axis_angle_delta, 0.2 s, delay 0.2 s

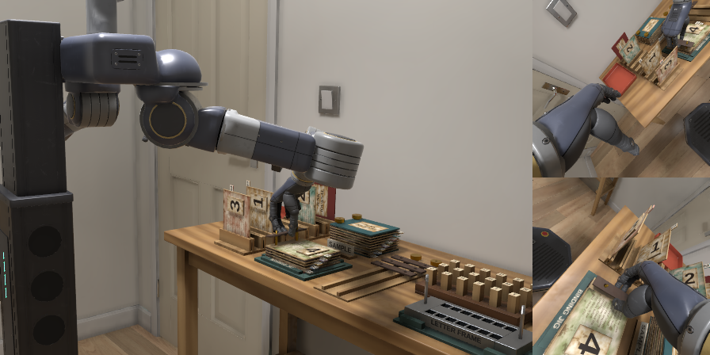R 458 -70 62, 1 -15 -99, -7 99 -16, 18, tips 15 31 124, 24 64 125, 6 64 124, -10 41 59, -22 42 51. L 307 276 259, -12 0 -99, -96 24 12, 96, tips 15 12 123, 21 -106 124, 4 -106 125, -13 -107 122, -28 -104 102. Base. Camera -396 -1170 443, 57 80 -18, 81 -58 2

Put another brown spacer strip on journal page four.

right position: 0.0 -0.2 -1.7; rotation: 1.00 0.03 -0.01 7.3; gripper: 0.3; thumb: 0.2 1.2 -0.4; index: -0.1 -0.6 -0.2; middle: 0.0 -0.5 -0.2; ring: 0.0 0.0 0.0; little: 0.1 -0.1 0.1
left position: 0.0 0.0 0.0
base: 0.0 0.0 0.0
